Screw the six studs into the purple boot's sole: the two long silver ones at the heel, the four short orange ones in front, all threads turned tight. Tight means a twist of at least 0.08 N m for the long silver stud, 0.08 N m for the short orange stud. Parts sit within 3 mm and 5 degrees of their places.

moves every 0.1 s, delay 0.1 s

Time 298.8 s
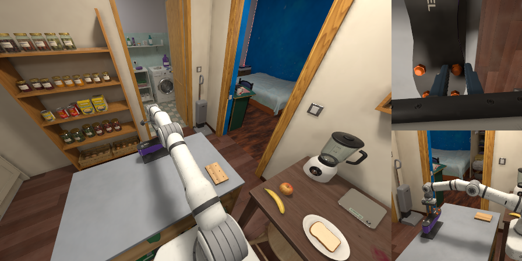C537 R431659439500600500436500577025e474588357

R500500500500465500500
hold
R500500500500498500500
hold
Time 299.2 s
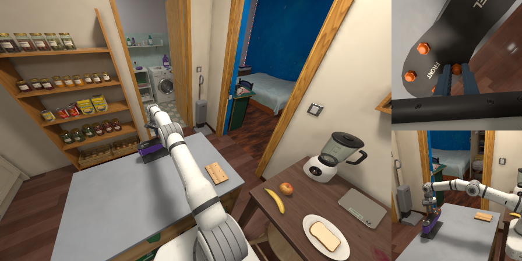C537 R431659439500600500406500533016e474588357

hold
hold
hold
R500500499500525500500
R500500499500550500500
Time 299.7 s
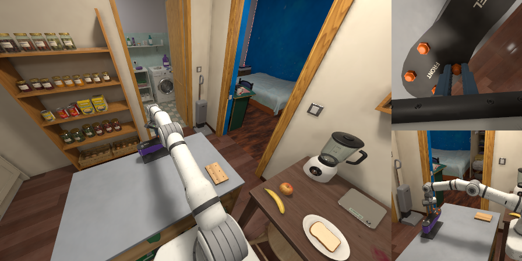C537 R431659439500600500407500537015e474588357

R500500499500560500500
R500500500500561499500
R500500500500561499500
R500500500500561500500
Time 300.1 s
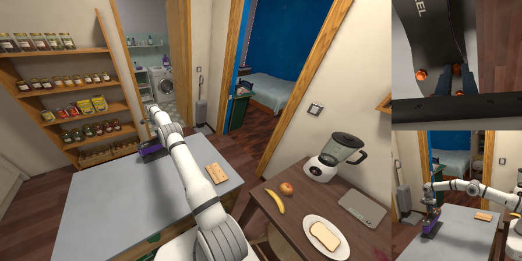C537 R431659439500600500469500595015e474588357

R500500500500561500500
R500500500500562499500
R500500500500562499500
R500500500501561499500
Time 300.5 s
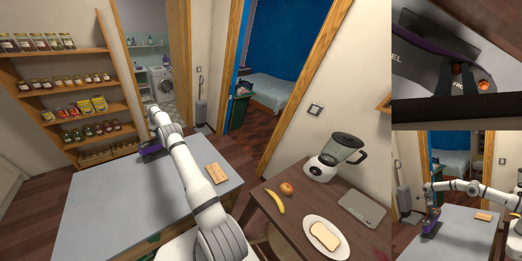C537 R431659439500600500555500584015e474588358

R500500500501561500500
R500500500500561500500
R500500500500561500500
R500500500500562499500
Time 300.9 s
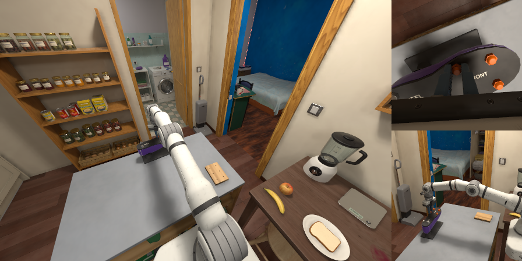C537 R431659439500600500600500510015e474588358

R501500500500562499500
R501500500500561500500
R501500500500561500500
R501500500500561499500
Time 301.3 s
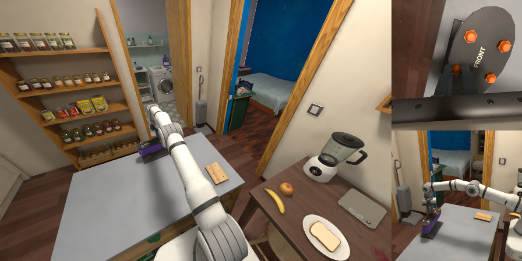C537 R431659439500600499570500428015e474589358

R501500500500561499500
R501500500500562499500
R501500500500562499500
R501500500500559499500
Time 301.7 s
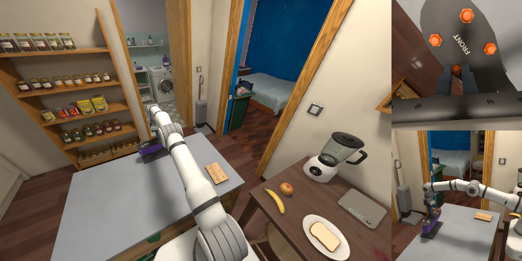C537 R431659439499600500487499401015e475588358

R501500500500548499500
R501500500500536499500
R501500500500523499500
R501500499500514500510
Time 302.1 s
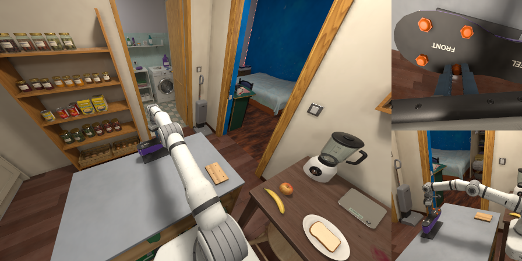C537 R431659439499600500430499429015e475588358

R501500499500507500500
hold
hold
R499499500500496500500
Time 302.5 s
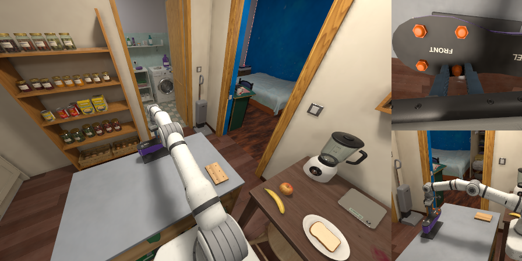C537 R431659439499600500424499435025e475588357

R500499500500476500500
R500499500500454500500
R500499500500442500500
R500500500500440500500
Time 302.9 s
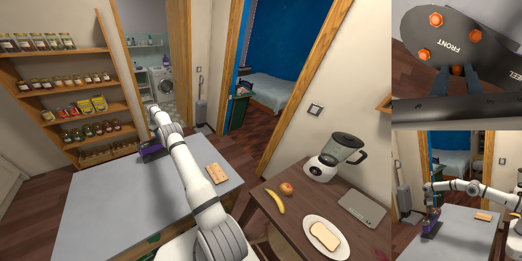C537 R431659439500600500459500409025e474588357

R500500499500441501500
R500500499499441501500
R500499500500440500500
R500500500500440500500
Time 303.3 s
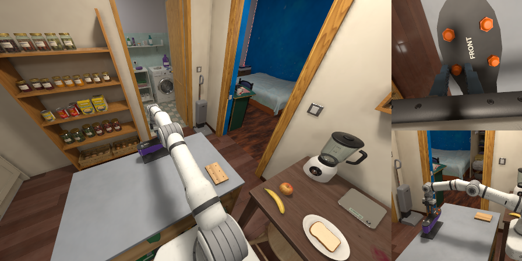C537 R431659439500600499544500410025e474588358

R500500499500441500500
R501500499500441500500
R501500500500440500500
R500499500499440500500
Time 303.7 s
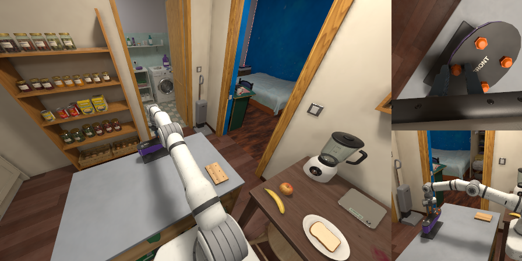C537 R431659439500600500597500476025e474588357

R500499500499441500500
R500500500500441500500
R500500500500440501500
R500500499500440500500
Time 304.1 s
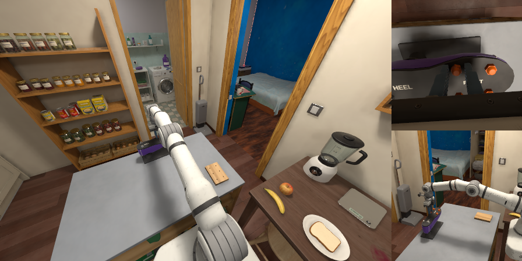C537 R431659439501600500581499559025e474589357

R500500500500441500500
R500499500500441500500
R500499500500440500500
R500500500500440500500
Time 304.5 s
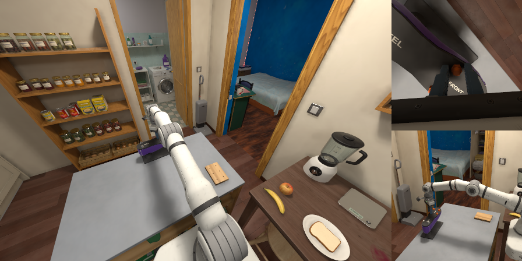C537 R431659439501600500507500600025e474588357

R500500500500440501500
R500499500500441501500
R501499500500441500500
R500499499500444500475
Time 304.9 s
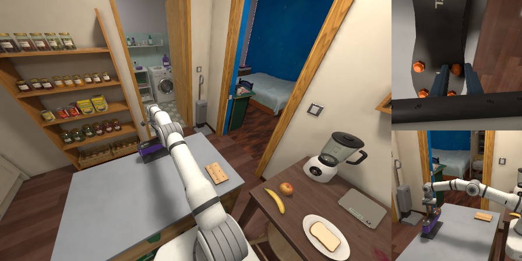C537 R431659439500600501428499570025e474587357

R500500500500464500500
hold
hold
hold
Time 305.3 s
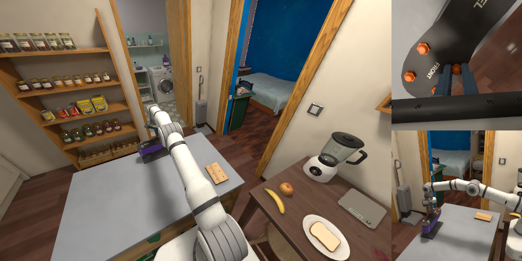C537 R431659439500600501406500533015e474588357

R500500500500500500500
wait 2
R500500500500525500500
R500500500500550500500
R500500500500560500500
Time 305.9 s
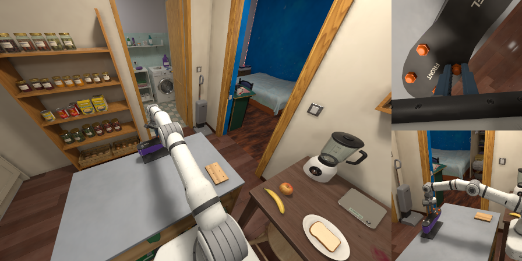C537 R431659439500600501411499545015e474588357

R500500500500561499500
R500500500500562499500
R500500500500561500500
R500500500500561500500
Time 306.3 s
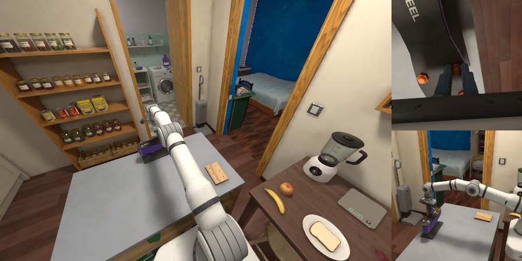C537 R431659439500600501480500598015e474588357

R500500500500561500500
R500500500500562500500
R500500500500562500500
R500500500500561499500
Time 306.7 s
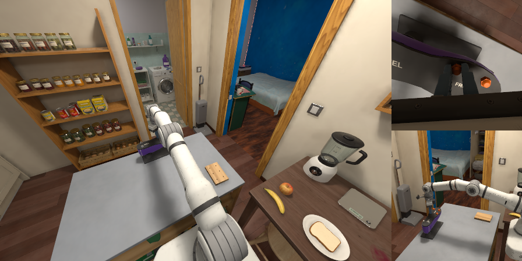C537 R431659439500600500564500577015e474588357

R500500500500561499500
R500500500500561500500
R500500500500561500500
R500500500500562499500
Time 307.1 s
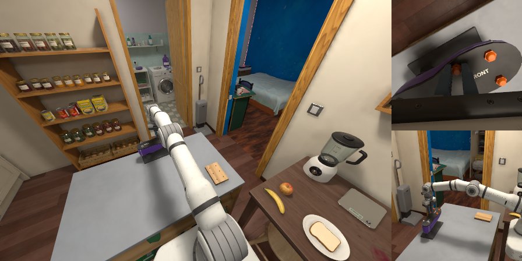C537 R431659439500600499600500498015e474589358

R501500500500562499500
R501500500501561499500
R501500500500561499500
R501500500500561499500
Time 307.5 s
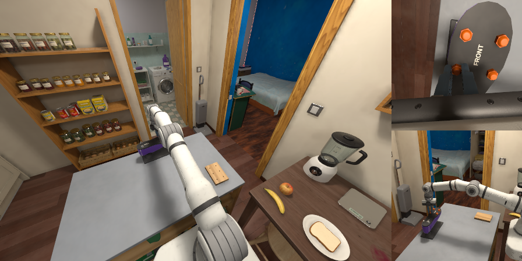C537 R431659439500600499561500421015e474589358

R501500500500561499500
R501500500500562499500
R501500500500560499500
R501500500500548499500
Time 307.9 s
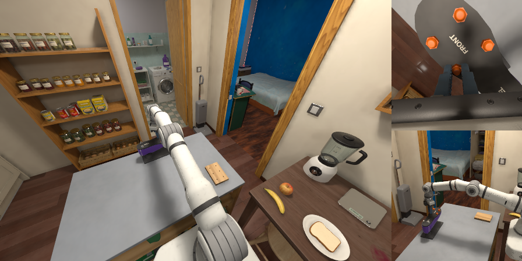C537 R431659439499600499476499403015e475589358

R501500500500535499500
R501500500501523499500
R501500500501515499510
R501500500500507500500
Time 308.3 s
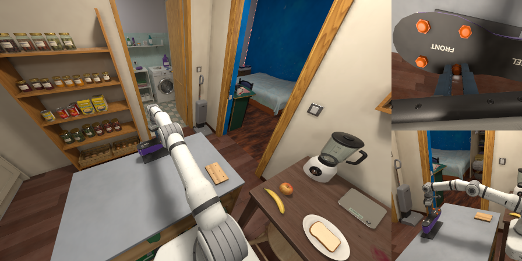C537 R431659439499600500428499430015e475588358

R501500499500502500500
R500499500
R499499500500496500500
R499499500500476500500
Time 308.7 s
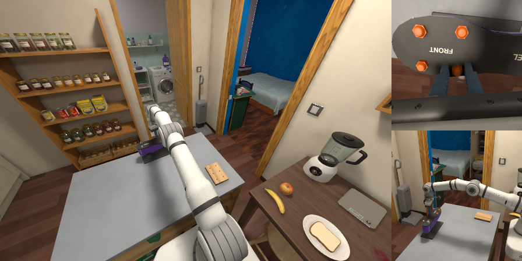C537 R431659439499600500424499435025e475588357

R500500500500455500500
R500499499500445500500
R500500499500443500500
R500500500500443500500
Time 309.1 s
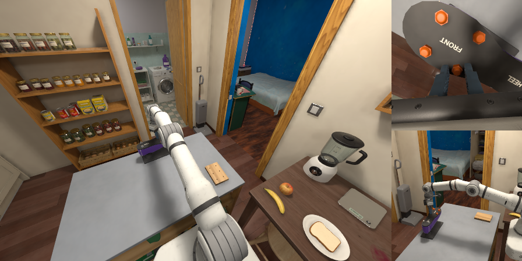C537 R431659439500600500468500405025e474589358

R500500500500443500500
R500500499499443501500
R501500499499443501500
R501500500500443500500
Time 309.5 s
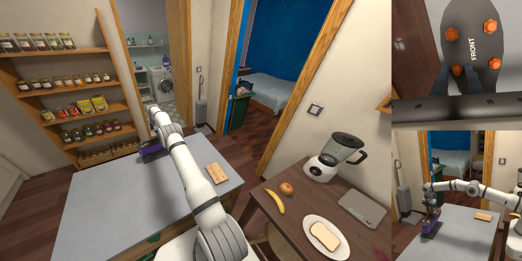C537 R431659439500600500549500413025e474589358

R500499500500443500500
R500499499500443500500
R500500500500443500500
R500499500500443500500
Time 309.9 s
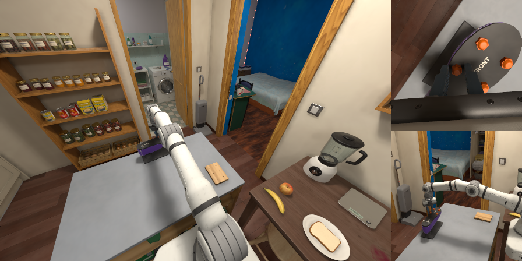C537 R431659439500600500597500478025e474589357

R500500500500443500500
R500500500500443500500
R501500499499443500500
R500499500499443500500
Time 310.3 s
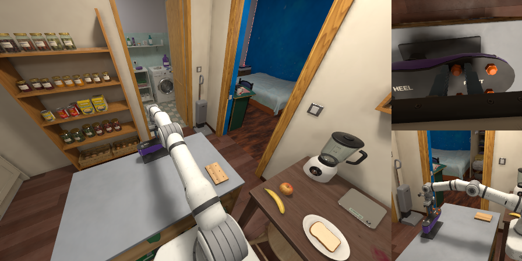C537 R431659439501600500582499557025e474588357

R500500500500443501500
R500500500500442501500
R501499499500446500475
R500499500500466500500
